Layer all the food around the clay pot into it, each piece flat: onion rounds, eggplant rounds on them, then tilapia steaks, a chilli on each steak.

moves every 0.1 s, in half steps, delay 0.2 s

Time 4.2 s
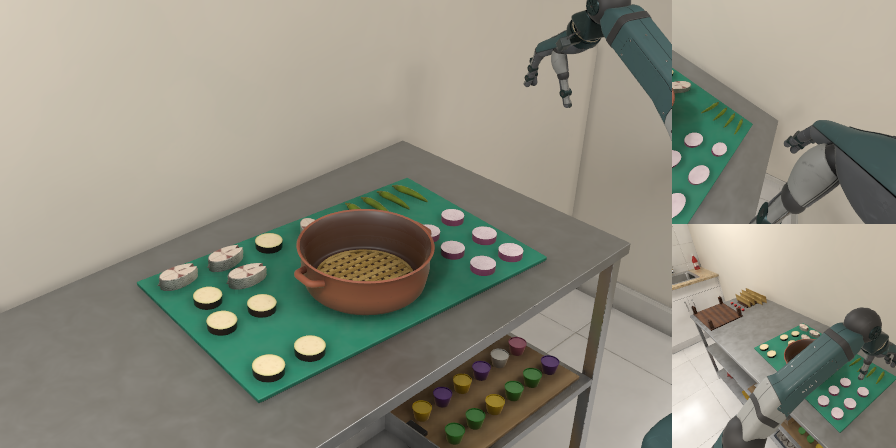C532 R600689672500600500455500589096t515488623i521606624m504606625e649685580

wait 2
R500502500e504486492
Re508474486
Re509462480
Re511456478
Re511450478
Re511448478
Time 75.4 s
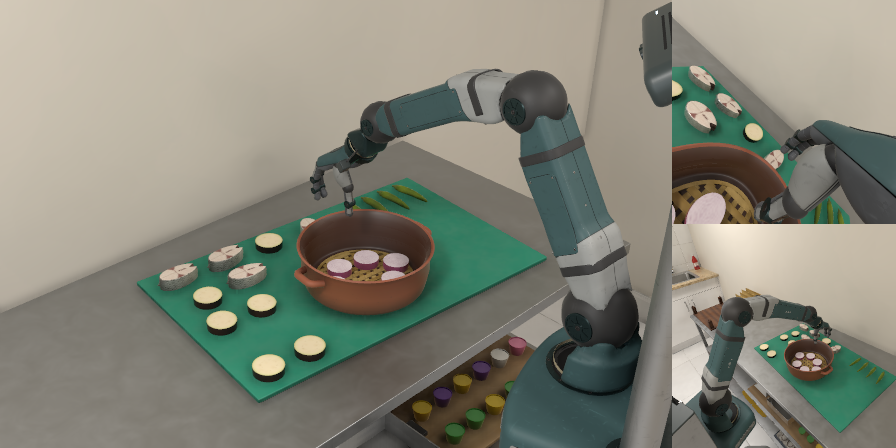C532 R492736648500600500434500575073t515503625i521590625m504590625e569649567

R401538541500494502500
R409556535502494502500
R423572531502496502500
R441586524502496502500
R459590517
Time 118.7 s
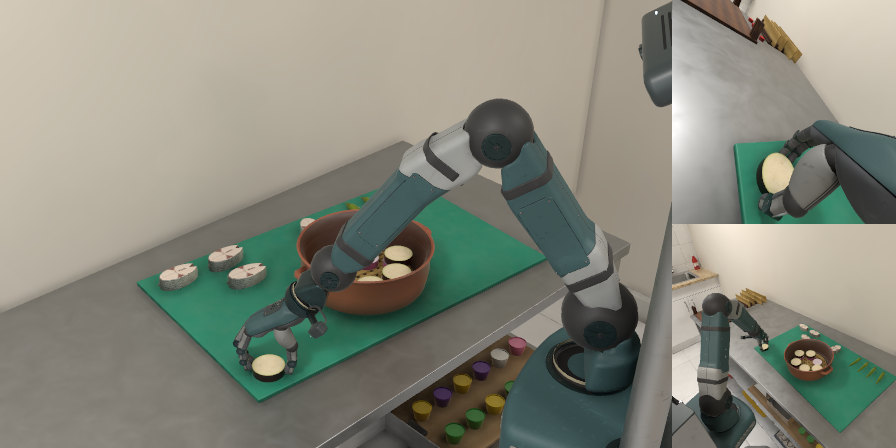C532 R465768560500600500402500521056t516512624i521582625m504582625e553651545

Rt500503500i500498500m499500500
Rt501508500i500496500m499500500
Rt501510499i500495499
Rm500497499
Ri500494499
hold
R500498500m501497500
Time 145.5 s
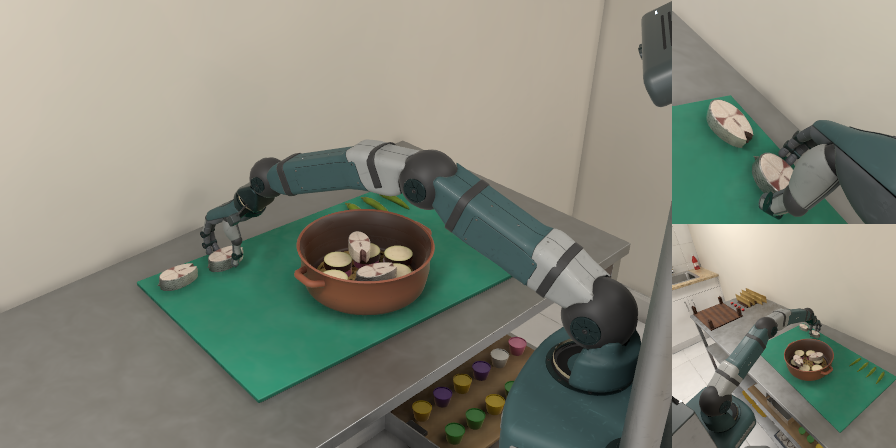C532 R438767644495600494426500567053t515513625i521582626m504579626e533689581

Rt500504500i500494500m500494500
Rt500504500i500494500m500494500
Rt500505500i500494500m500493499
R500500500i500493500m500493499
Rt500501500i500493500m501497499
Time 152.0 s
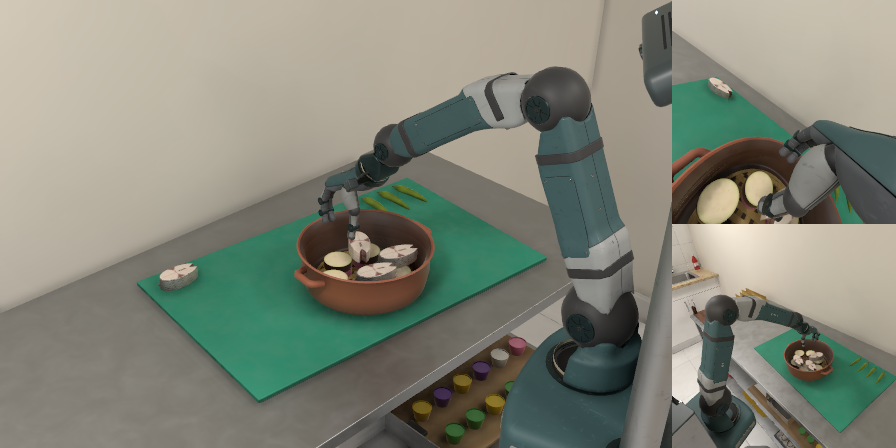C532 R494740630491599493440500580061t515509625i521585626m504585625e575644557

R384506496493506516500
R384510496491508516500
R384512496490508514500
R386516498490506514500
R386518498492506514500
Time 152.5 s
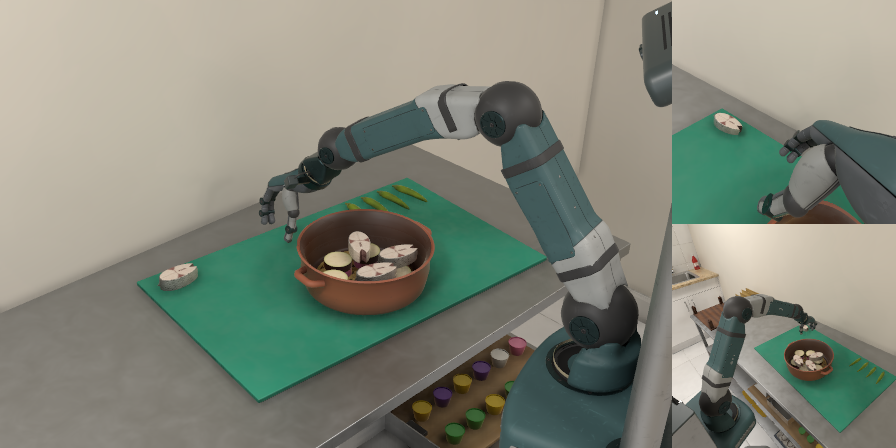C532 R464741629479597487444499583061t515509625i521585626m504585625e559652565

R386522498492504512500
R386528498494502510500
R388536498496498506500
R394542498498496504500
R408550499500494502500
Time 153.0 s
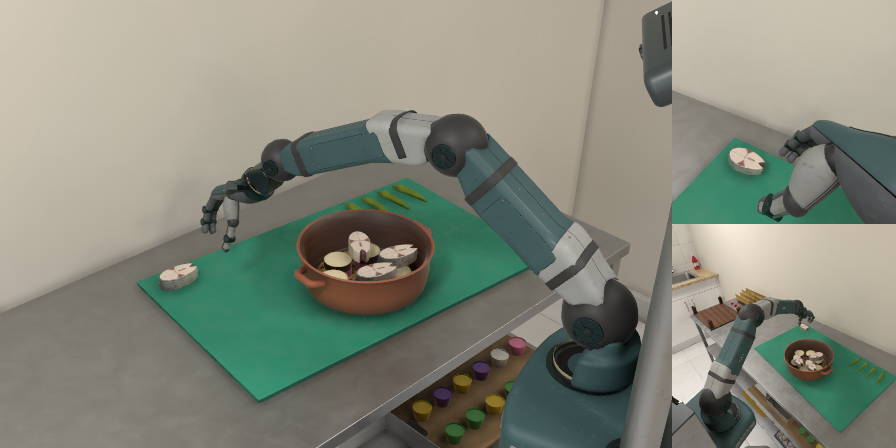C532 R435746628470594481446500584061t515509625i521585626m504585625e542668570

R426556498500496502500
R456550499
R482536501
R496520502
R500510500
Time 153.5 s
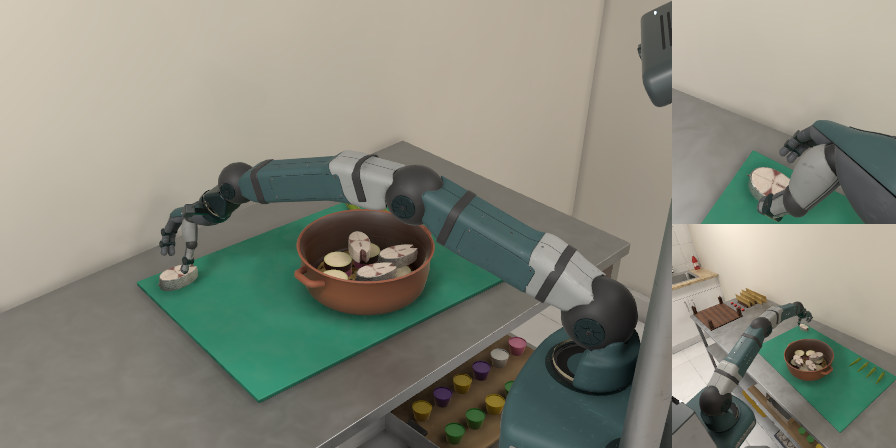C532 R417758628471593479443501582061t515509625i521585626m504585625e527692574

R500506500
hold
hold
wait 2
R500514502t500504500i500496500m500495500
R500528502
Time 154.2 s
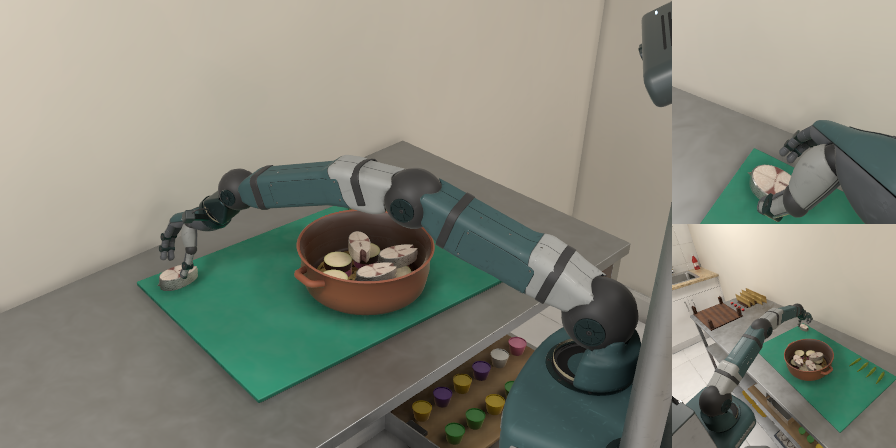C532 R416760628470593479443500582061t515509625i521585626m504585625e527694575

R500538502i500496500m500495500
R500534500t500504500i500495500m500495500
R500522500i500495500m500495500
Rt500504500i500495500m500495500
Rt500504500i500494500m500495500
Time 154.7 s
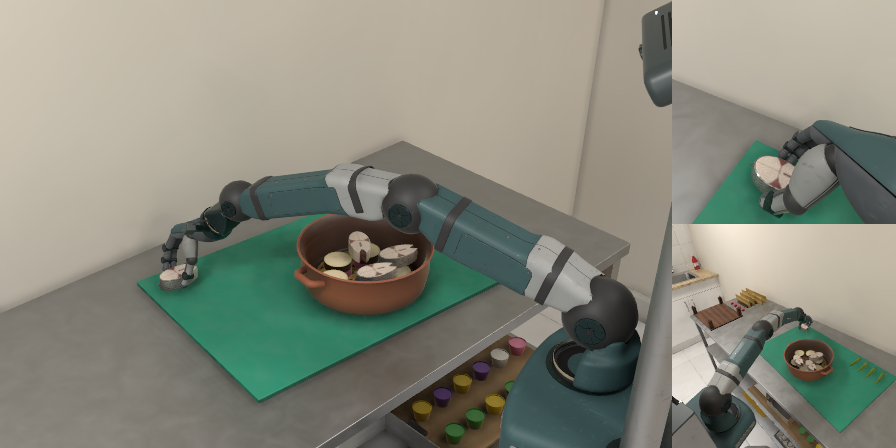C532 R416767628470593479443500582049t515514625i521579626m504578625e526697575

Rt500504500i500494500m500495500
Rt500505500i500494500m500495500
Rt500506500i500494500m500495500
Rt500502499i500493499m500494499
Ri500492499m500494499
Ri500492499m500494499
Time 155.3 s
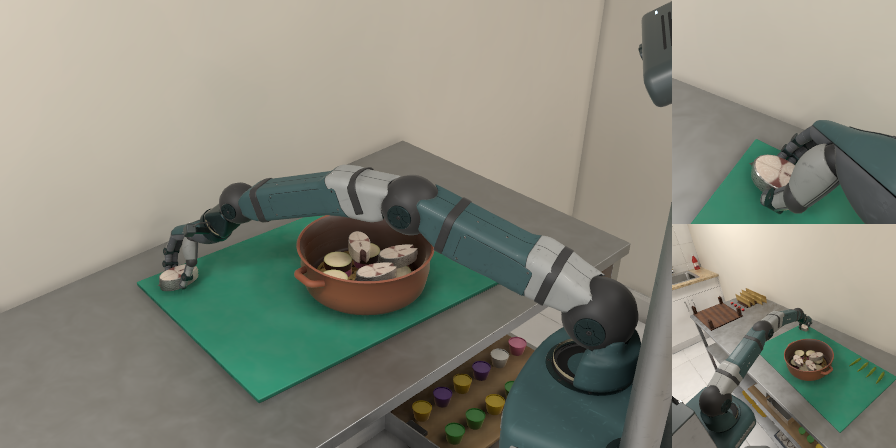C532 R416768628470593479443500583040t515517625i521572626m504572626e526698575

Rt500503500m500494500
Rt500503500i500498500m500494500
Rm500494500
Rt500503500m500493499
R500498500500500500500t501506499i500496499m500496498
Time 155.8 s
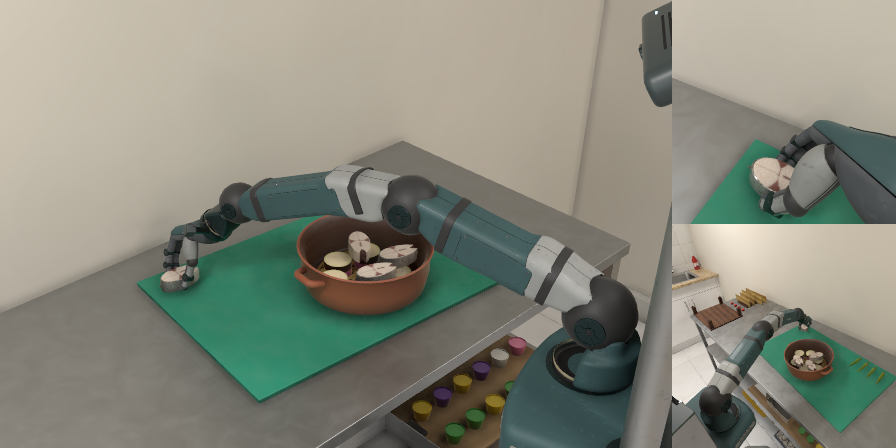C532 R416767628470593479443500582040t515512625i521567626m504567626e526698575

R500492500t501508499i500494499
R504480500
R508466500
R526454497500502500500
R550442496
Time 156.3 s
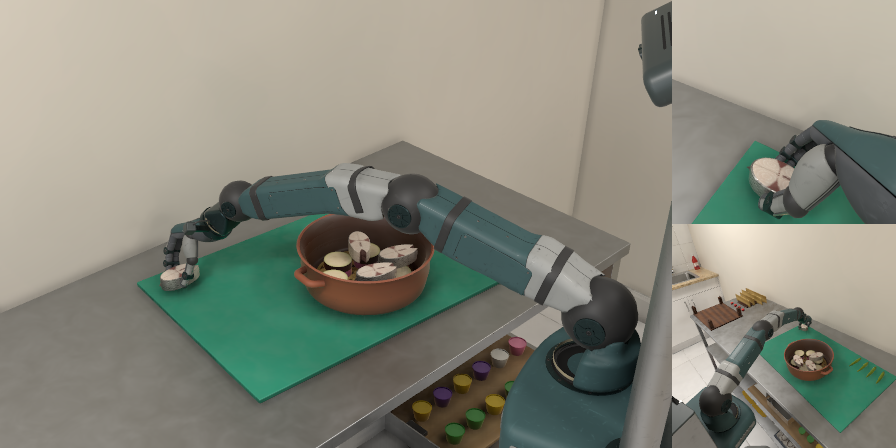C532 R416766628470593479443500582039t515512624i521565626m504566626e526696575

R576438495500504500500
R590440495500506500500
R596446493500506500500
R600452493500508498500t500508500
R604456493498508498500
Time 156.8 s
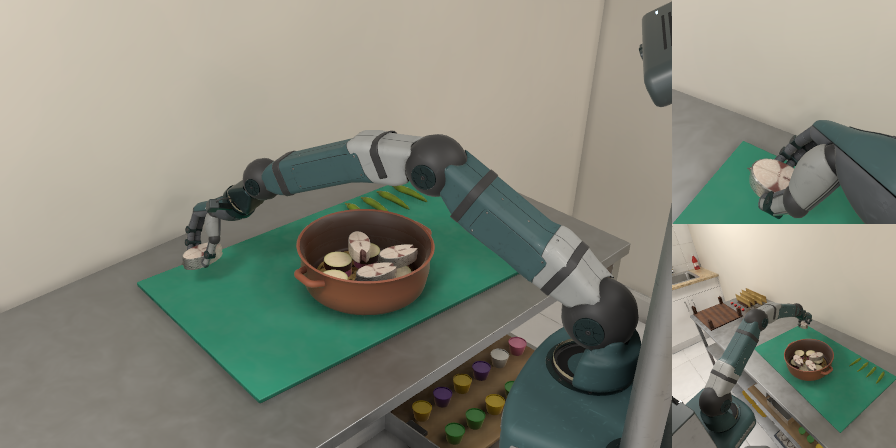C532 R430752627469593481446499584039t515512624i522565626m504566626e536675572

R604462493498508498500m501496499
R606466494500508498500t500509499
R606470494500510498500
R608476494500510498500i499495499m500496499
R610484492498512498500
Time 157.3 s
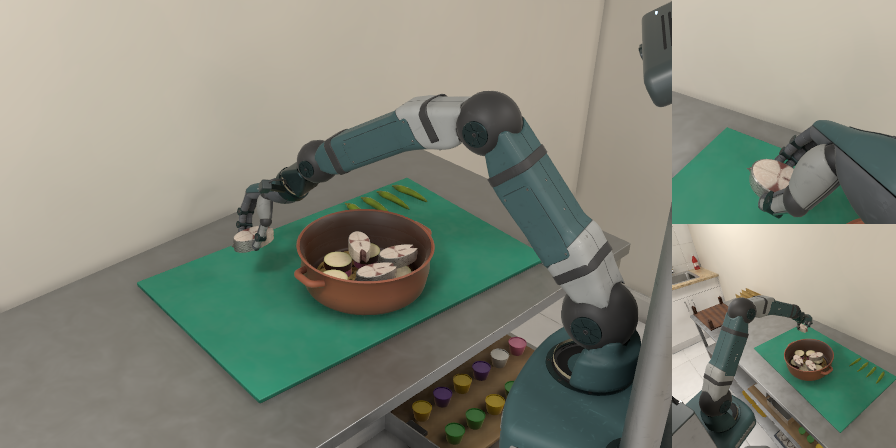C532 R456742625467593483452499588039t515512625i522565626m504566626e555655565

R610494494498512498500
R608502494500512498500
R594512495500510498500
R576520497500510498500
R550520498
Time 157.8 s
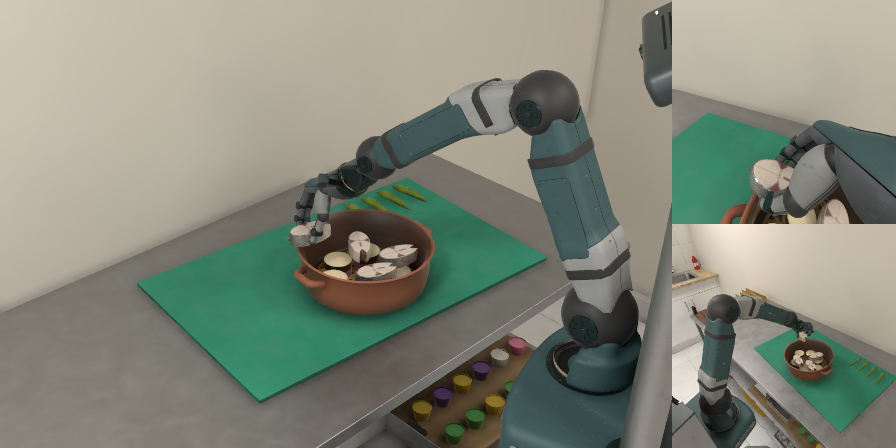C532 R481738624466593486460500592038t515512624i521565626m504566626e572644556

R532516501500504498500
R516508501
hold
hold
hold
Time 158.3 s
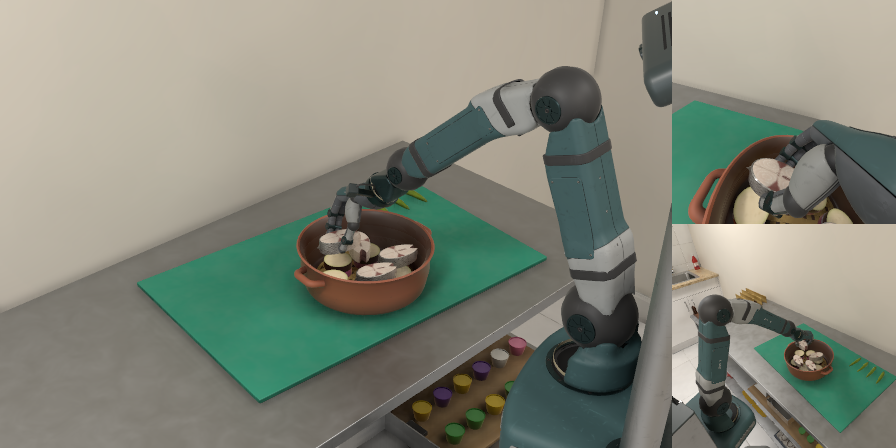C532 R496743623465593488466500594038t515512624i521565626m504566626e577642554

R500518500
R500536500
R500550500
R500550500
R502542500
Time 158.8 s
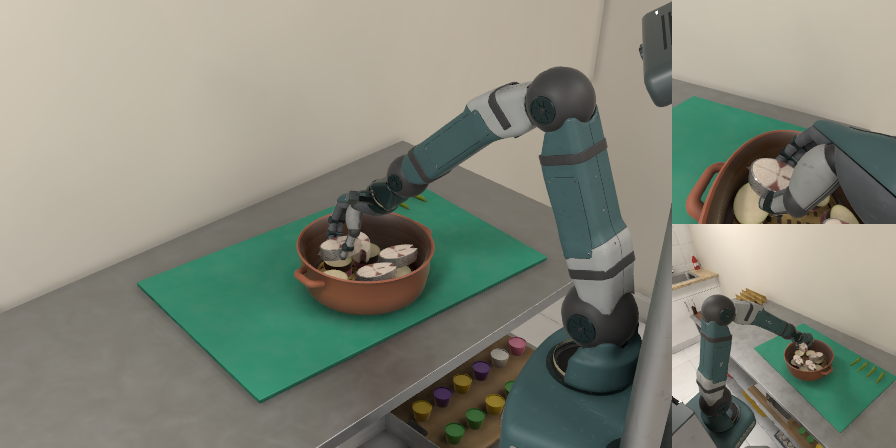C532 R496747623466593488466500594038t515512624i521565626m504566626e576643555

R502534500
R500522500
R500512500
R500504500
hold
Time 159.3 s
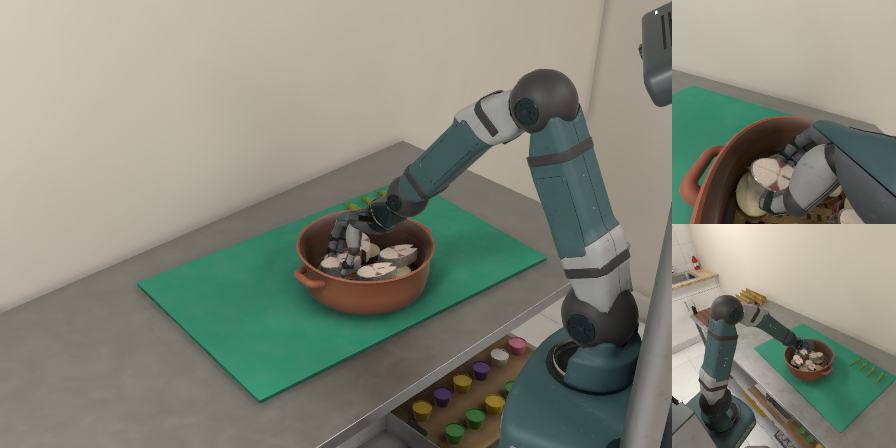C532 R496756623466593488466500594038t515512624i521565626m504566626e571646560

hold
R500498500t500508500i500497499m500498499
R500496500t500502500i500507500m500507500
R500490500t500496500i500518500m500514500
R500482500t500494500i500520499m500518499
R500468500m500515499
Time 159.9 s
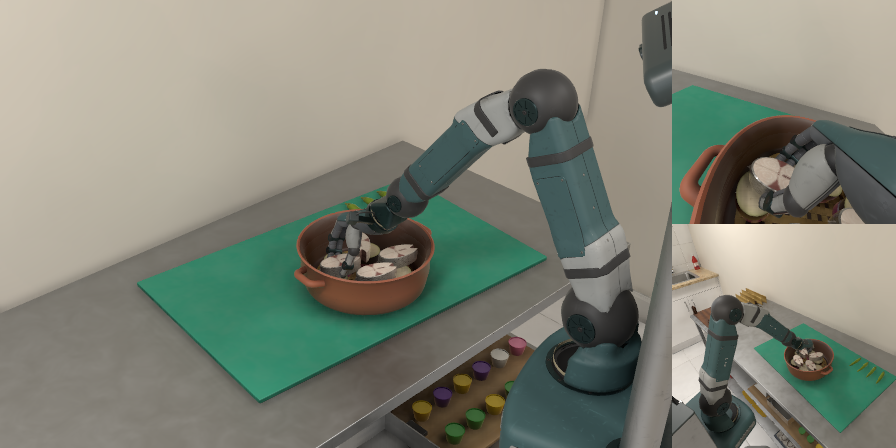C532 R496756623466593488466500594043t515513625i521570626m504570626e571646560

R500454500m500508499
R500440500
R500432500
R500440500
R500458500
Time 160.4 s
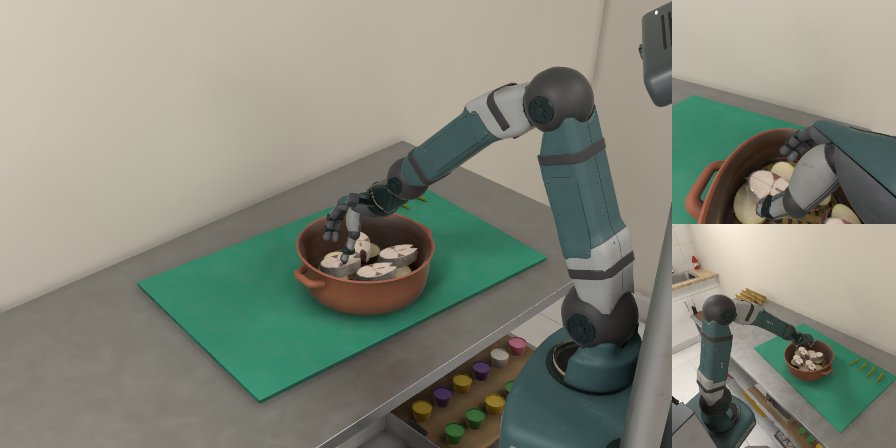C532 R496745623466593488466500594066t515507625i521587625m504587625e575643556

R500480500
hold
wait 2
Rt500499500i500501500m500499500
Rt500495500i499505501m500489498
Rt500489500i497512500m501466480
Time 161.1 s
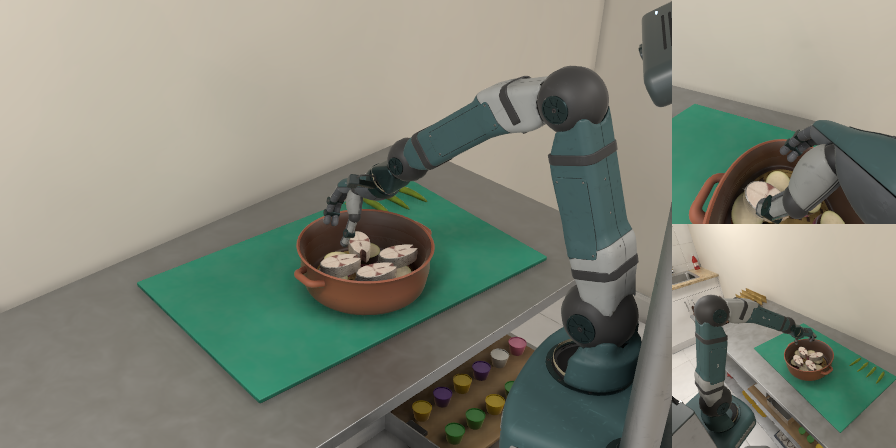C532 R496738623466593488466500594066t515506625i521587625m504587625e579641552

Rt500485499i495514499m502461462
Rt500487498i495510498m502472459
Ri497506498
hold
Rm500499494
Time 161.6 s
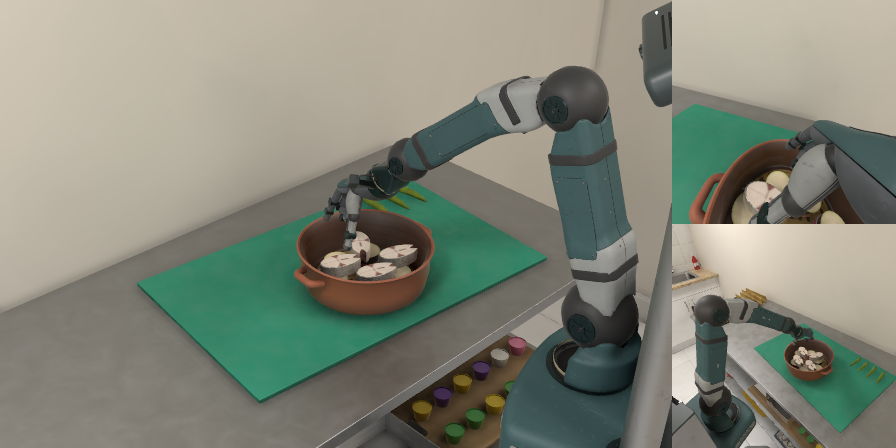C532 R496738623466593488466500594069t515490623i516603624m506544584e579641552

Rt500499500m500500495
R500498504500502500500t500514502i500486502m500501496
R503494516500504500500t500517499i500482497
R505488530500506500500t500515497i500485495
R508486548500508500500t500510492i501486483
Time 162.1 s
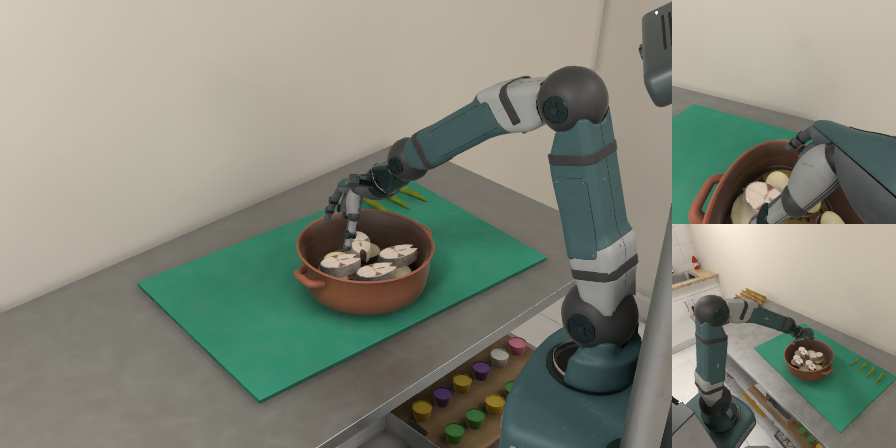C532 R496738623466593488466500594067t515491624i515602624m506543575e579641552

R512488566500512500500t501512484i501490486
R515496590500516502500t500507489i500497492
R520502607500518502500t500504492i500499498
R520512615500518502500t499500500
R522518615500518502500t500499500i500499499
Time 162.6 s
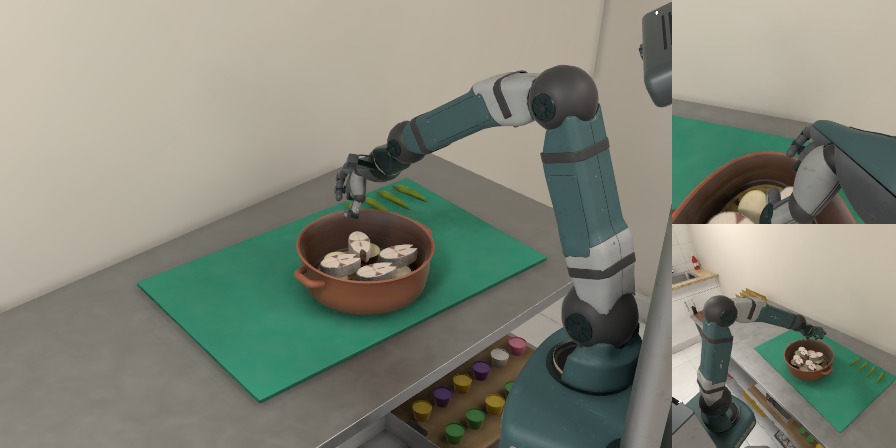C532 R498736640464593491476500597032t516514610i516579609m506544574e577643557

R522528613500518504500t500501500
R524534613500518504500t500503499i500498500m500500497
R524542611502516504500t500500499i500499500m500500501
R522548607502514502500t500500499i500500499m500500501
R519558603502512502500t500500498
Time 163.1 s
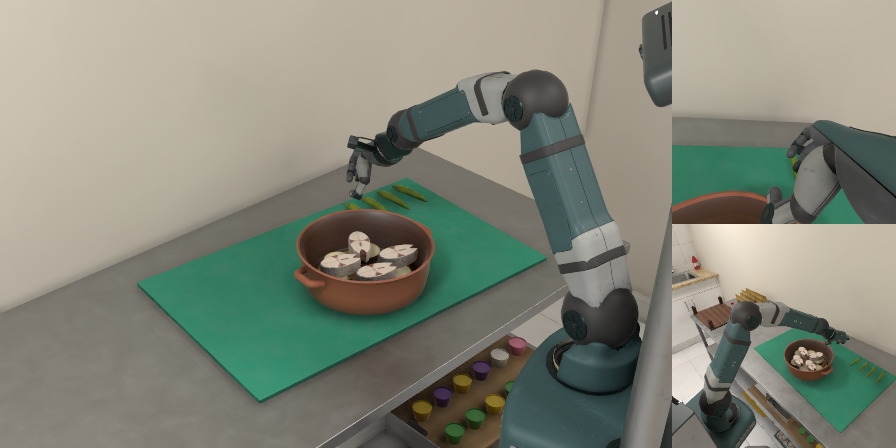C532 R503742668461592496492501600030t516516609i516577608m506544573e571652574

R519568595502512502500i500501500
R517580579502510502500t500501499
R512582562
R509572536500504500500
R505554516
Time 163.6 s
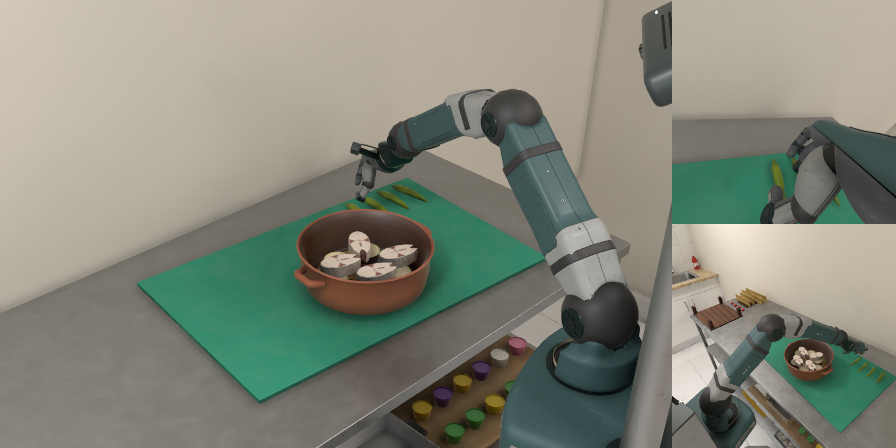C532 R507758692460592500501500600030t516516607i516577608m506544574e567667592

R502530504
R502514500502500500500
R502506500
hold
hold
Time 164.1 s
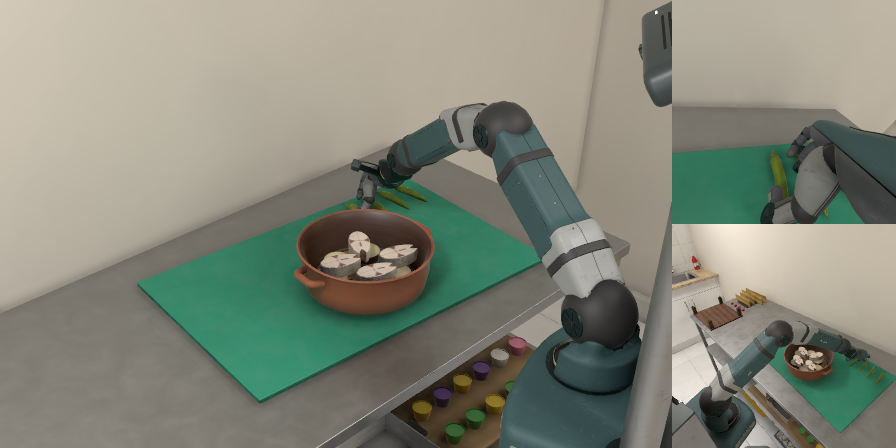C532 R508768695460592501503500600029t516516607i516578608m506544574e565675598

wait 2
R498508500
R498518502
R498522502
R500518500
R500512498
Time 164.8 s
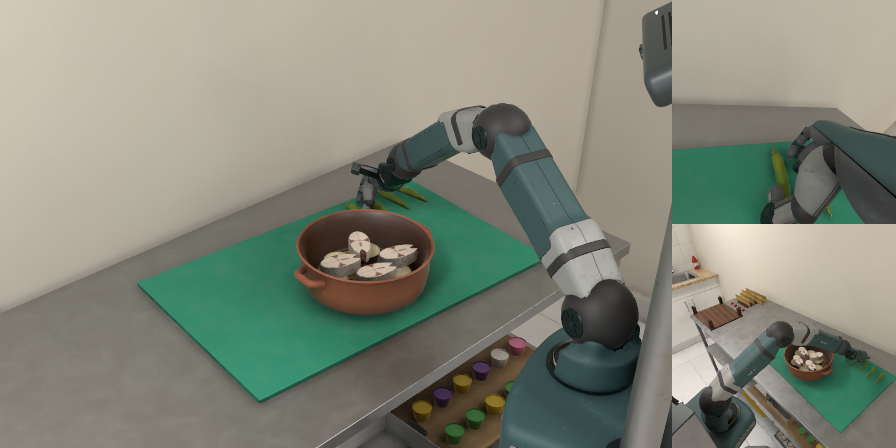C532 R507771695460592501502500600029t516516607i516578608m506544574e565676599

R500510500
hold
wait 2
Rt501505500i501495500
hold
Ri500495500
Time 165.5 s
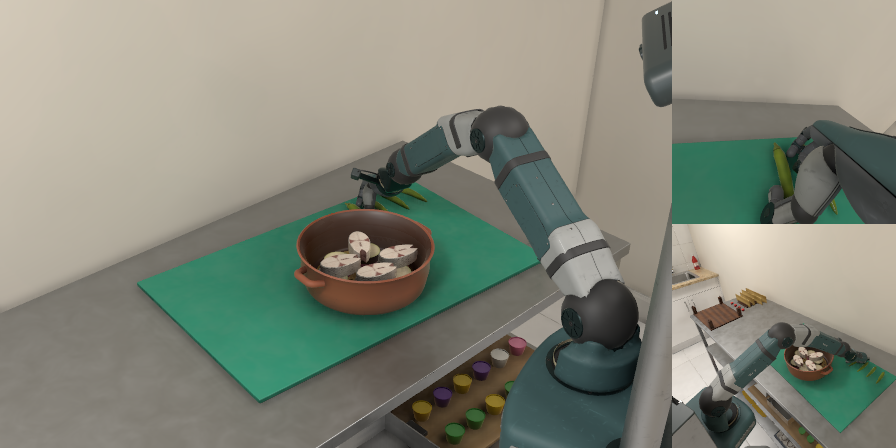C532 R507773695460592501502500600029t516516607i516578608m506544574e564678600

Rt500503500i500495500
Ri500495500
Ri501495500
Rt500502500i500495500
Rt501503500i501495500
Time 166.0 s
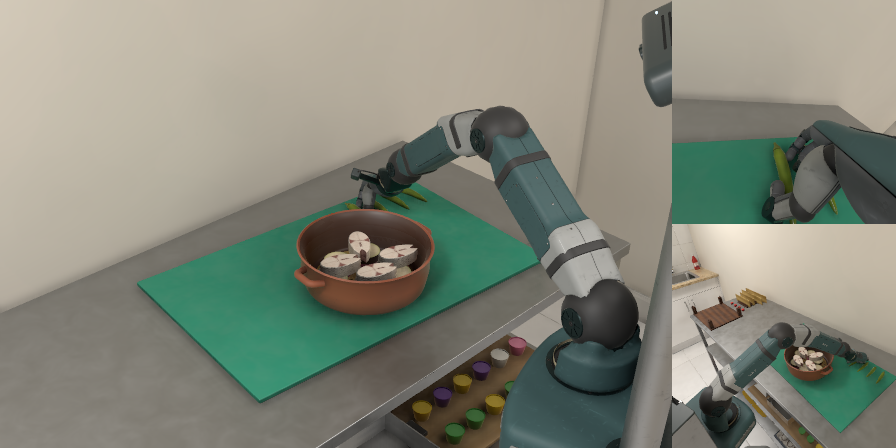C532 R507773695460592501502500600019t517522607i517569608m506544574e564678600

Rt501504500i501495500
Rt501504500i501495500
Rt500504500i500495500
Rt500504499i500495500
Rt500504499i500495500
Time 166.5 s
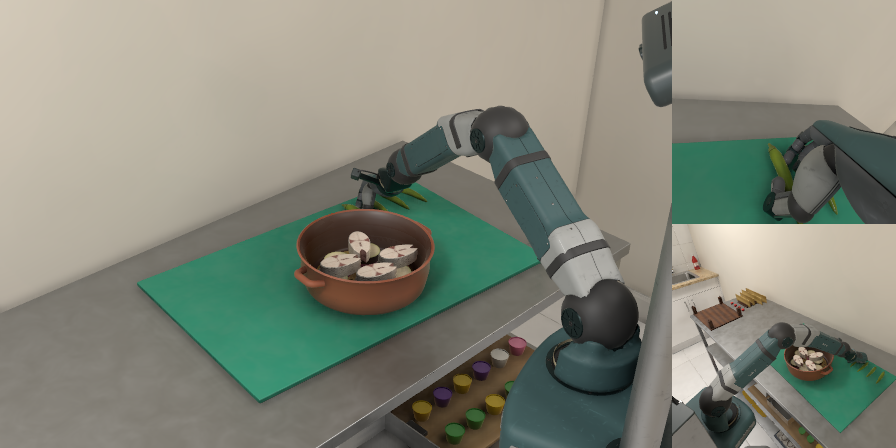C532 R507773695460592501502500600012t518527607i518562608m506544574e564678600

Rt500504500i501495500
Rt500500499i500499499
Rt500501499i500498498m500500498
Rt500502498m500500497
Rt501503499i501497499m500500497
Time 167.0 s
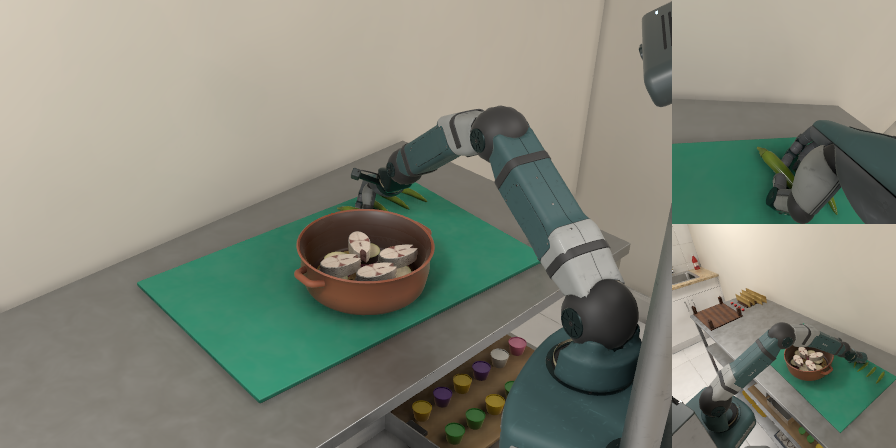C532 R507773695460592501502500600005t518531607i518557609m506544574e564678600

Rm500500497
Rt500502500i500496499m500500497
Rt500502499m500500497
R500498498i501496498m500500497
R500492498t500502499i501496498m500500497
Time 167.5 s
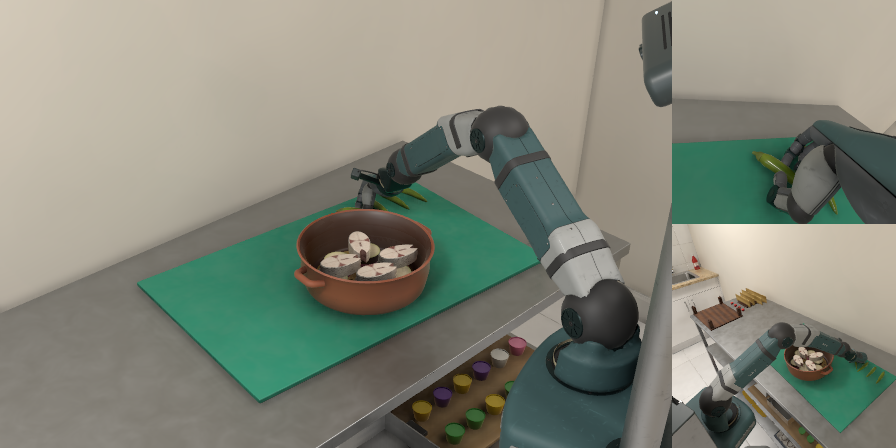C532 R507773695460592501502500600003t518533606i519556608m506544570e564678600

R500480498
R500466498m500501498
R502446488
R501424472500498500500
R502414448500496500500
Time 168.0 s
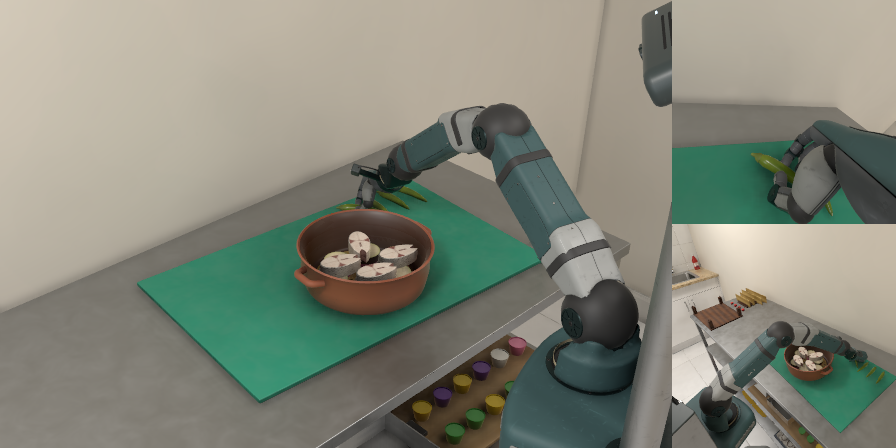C532 R507770695460592501502500600002t518533606i519556608m506544566e565676599

R501418424500494500500
R503432408500492500500
R503444398498492500500
R502456390498492500500
R502466386498490498500
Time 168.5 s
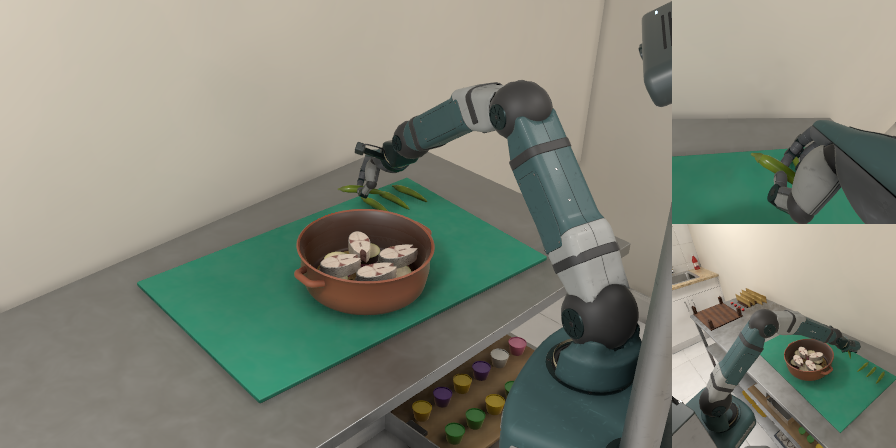C532 R508750681460591500499499600002t518533606i519556608m506545565e569659585

R502474384498488498500
R502482382498488498500
R502490380498488500500
R502496380500486500500
R500504380500484500500
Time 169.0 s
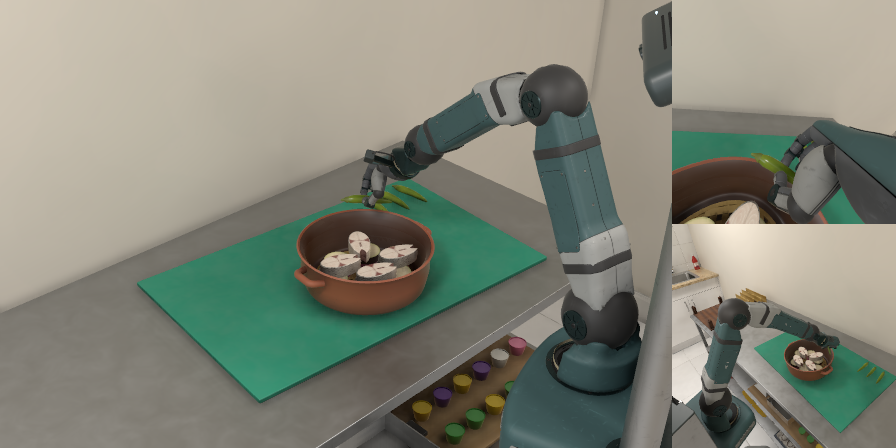C532 R510742652460592497490500600002t518533606i519556608m506545565e577646565

R500512382498484500500
R500520392498486500500
R499524410498486498500
R498522434498490498500
R497516456498494500500
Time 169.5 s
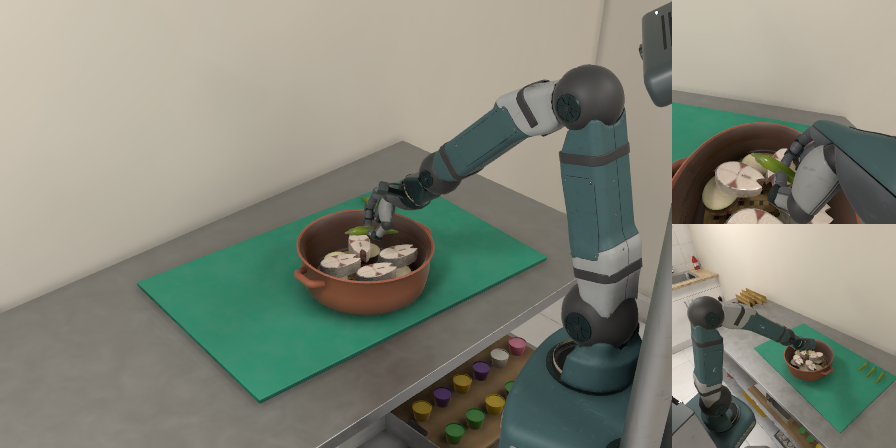C532 R511743623460591492478499598002t518533606i519556608m506545565e585640549

R497512474498496500500
hold
hold
hold
hold
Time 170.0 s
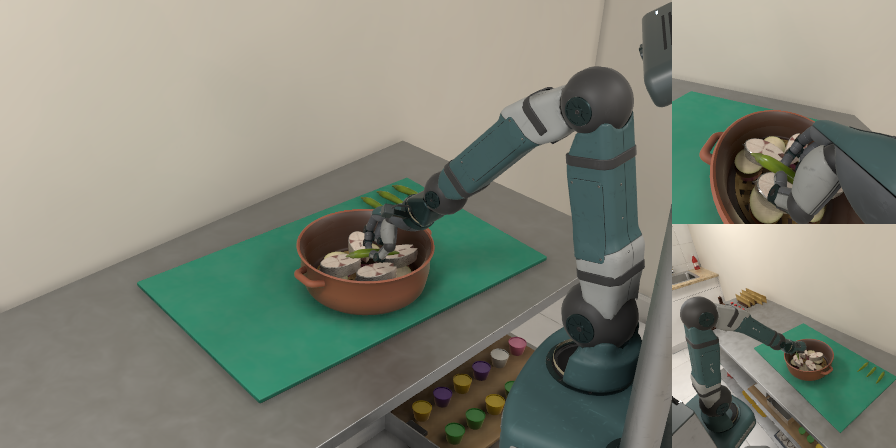C532 R511747613462592489473500596002t518533606i519556608m506545565e586639546

R500518500
R500534500
R502540500
R502532500
R502522500
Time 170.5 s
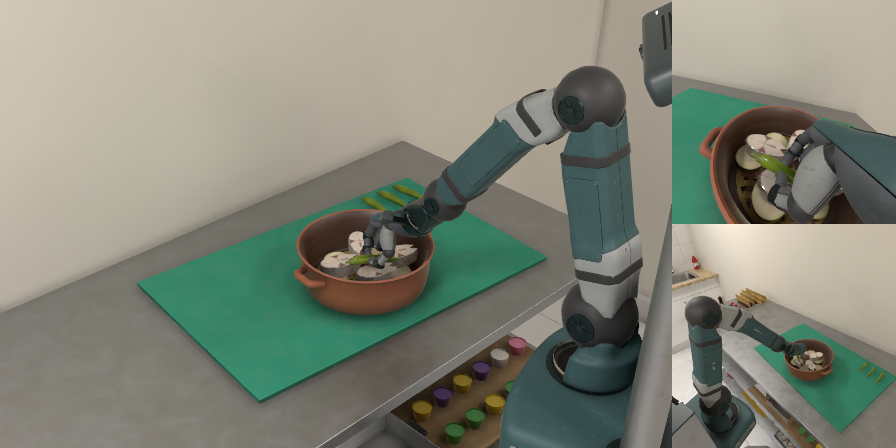C532 R511751613462592489473500596002t518533606i519556608m506545565e584640548

R500514500
hold
hold
hold
R500498500t500501499i500498499
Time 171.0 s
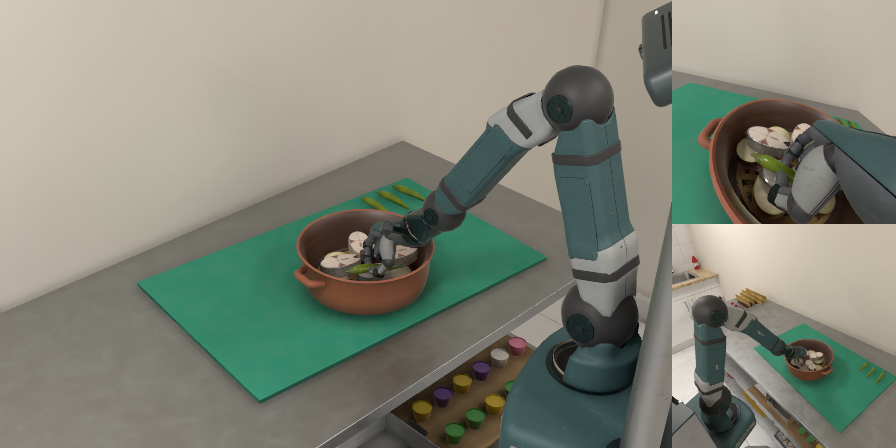C532 R511756613462592489473500596002t518534606i519556608m506545565e581641551

R500496500t500501500i500499500
R500490500t500497501i500502500
R500484502t500495501i500504500
R500472502t499489499i499513499m500499502
R500462506t498484500i498520499m500499505
R503450528500506500500t498490501i498515500m500499507
